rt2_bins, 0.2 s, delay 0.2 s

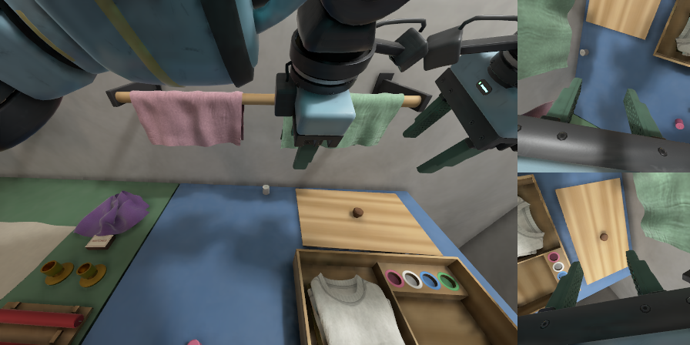R 453 -257 344, 43 -1 -90, 90 -5 43, 57. L 463 -66 343, 43 -2 -90, -90 4 -43, 56. Base. Head 0 38. Camera 215 0 481, 79 0 -61, 0 -100 0

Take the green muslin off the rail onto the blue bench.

0 145 127 154 126 122 128 122 145 127 154 128 123 128 125 128 128 128 128 128
